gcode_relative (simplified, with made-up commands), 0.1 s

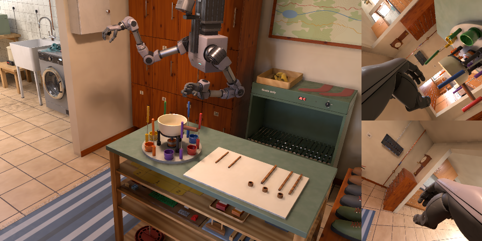R 644 -405 500, 46 -2 -89, 89 9 45, 30, tips 15 25 125, 22 69 125, 5 70 125, -11 40 66, -27 38 59. L 303 366 272, 38 92 7, -92 38 1, 40, tips 15 -20 124, 23 -74 125, 5 -75 125, -11 -40 66, -27 -38 59. Base. Camera 1144 2045 931, -38 -83 -41, -91 41 3

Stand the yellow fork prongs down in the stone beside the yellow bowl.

M2
